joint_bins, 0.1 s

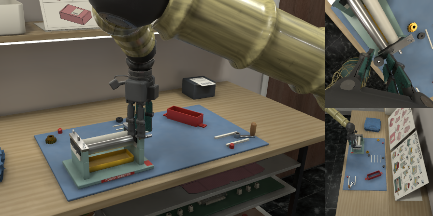R joints 113 -1 -75 117 75 -67 109, 435 -677 139, 0 0 -100, -62 -78 0, 35. Torso joints 603. Base. Camera 653 220 562, -28 -89 -37, -96 29 3

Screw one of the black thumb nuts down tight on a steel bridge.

132 129 131 128 125 132 89 80 128 128 128 128
